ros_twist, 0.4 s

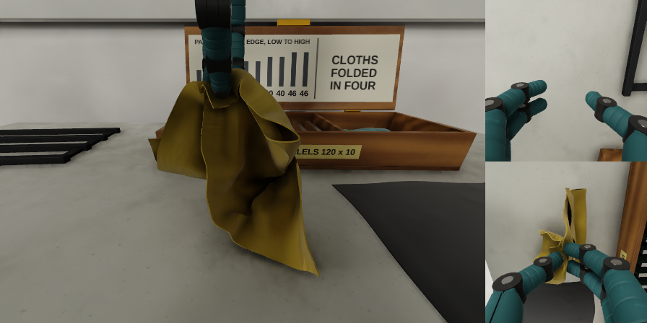R 391 18 160, 2 0 -100, 100 1 2, 0, tips 0 -12 146, 12 5 147, -12 6 147. L 404 404 146, 1 0 -100, 100 1 1, 44, tips 0 31 146, 12 -30 147, -12 -30 146. Base. Head 0 24. Camera 196 0 163, 91 0 -41, 0 -100 0

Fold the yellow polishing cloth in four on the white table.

right_twist: {linear: {x: 0.031, y: 0.063, z: -0.061}, angular: {x: 0.02, y: 0.00, z: 0.27}}
right_gripper: {position: 0.000}
right_thumb: {thumb_x: 0.000, thumb_y: 0.000, thumb_z: 0.000}
right_index: {index_x: 0.000, index_y: 0.000, index_z: 0.000}
right_middle: {middle_x: 0.000, middle_y: 0.000, middle_z: 0.000}
left_twist: {linear: {x: 0.000, y: 0.000, z: 0.000}, angular: {x: 0.00, y: 0.00, z: 0.00}}
left_gripper: {position: 0.044}
left_thumb: {thumb_x: 0.000, thumb_y: 0.000, thumb_z: 0.000}
left_index: {index_x: 0.000, index_y: 0.000, index_z: 0.000}
left_middle: {middle_x: 0.000, middle_y: 0.000, middle_z: 0.000}
cmd_vel: {linear: {x: 0.000, y: 0.000}, angular: {z: 0.000}}
head: {pan: 0.00, tilt: 0.00}
